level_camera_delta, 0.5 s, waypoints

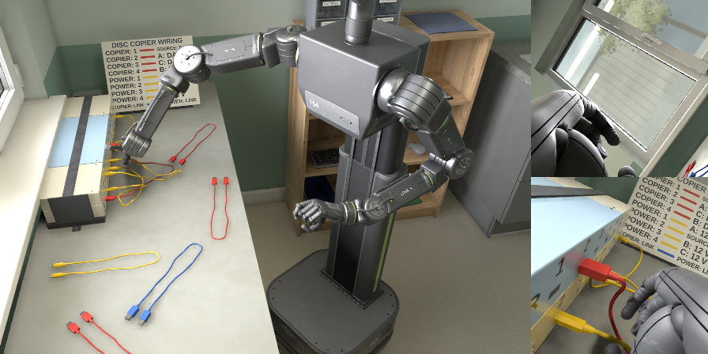R -468 935 1300, -37 92 15, -11 -21 97, 15, tips 14 21 90, 14 61 91, 6 37 62, -8 34 56, -18 33 50. L 90 850 890, -80 50 -33, 54 84 -6, 13, tips 14 -22 91, 14 -57 91, 5 -37 62, -9 -34 56, -18 -33 50. Base. Camera 1783, 0 62 79, 100 -1 0

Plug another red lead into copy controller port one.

R538474519495470495498t500499500i500496500m500500500r500501499l500500500 L500500500500500500501t500501500i499500500m500500499r500500500l500500500 B500500500
